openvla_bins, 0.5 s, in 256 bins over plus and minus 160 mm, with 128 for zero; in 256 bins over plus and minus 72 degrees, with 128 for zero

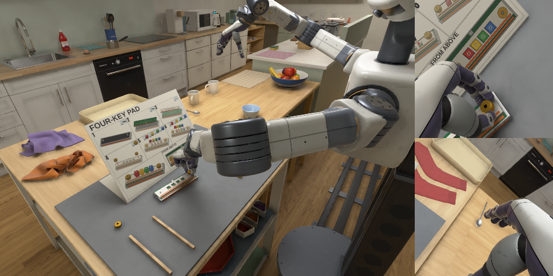R 99 -369 1025, 3 85 53, -83 -28 49, 96, tips 15 -12 123, 21 106 124, 4 106 125, -13 107 122, -28 104 102. L -65 128 906, 3 85 53, 54 43 -72, 13, tips 15 -33 124, 24 -61 125, 7 -63 125, -10 -42 59, -22 -41 54. Base. Camera 633, -3 -85 -53

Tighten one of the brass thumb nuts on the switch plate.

128 128 128 128 128 128 255 128 128 128 128 128 128 128 128 128 128 128 128 128 128 128 128 128 128 127 96 108 58 128 136 129 128 122 129 128 123 129 128 128 128 128 129 127 128 128 128
